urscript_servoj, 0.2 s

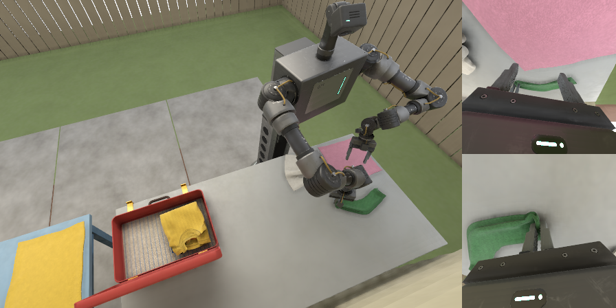R joints 76 8 -114 90 -61 -16 36, 466 -61 15, 6 5 -100, -70 -71 -8, 8. L joints 65 39 -101 138 -64 -52 129, 348 158 92, 30 -30 -91, 71 70 1, 80. Torso joints 800. Base. Camera 626 -744 1146, -51 26 -82, 49 87 -3
servoj([1.3312, 0.1384, -1.9877, 1.5684, -1.0599, -0.2863, 0.6211]) # right
rq_move(237) # right
servoj([1.1370, 0.6780, -1.7683, 2.4095, -1.1136, -0.9031, 2.2473]) # left
rq_move(70) # left
set_torso([0.800])
set_base([0.000, 0.000, 0.0000])

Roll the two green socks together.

servoj([1.3274, 0.1304, -1.9881, 1.5467, -1.0586, -0.2737, 0.6100]) # right
rq_move(241) # right
servoj([1.1377, 0.6785, -1.7674, 2.4084, -1.1132, -0.9006, 2.2465]) # left
set_base([0.000, 0.000, -0.0001])
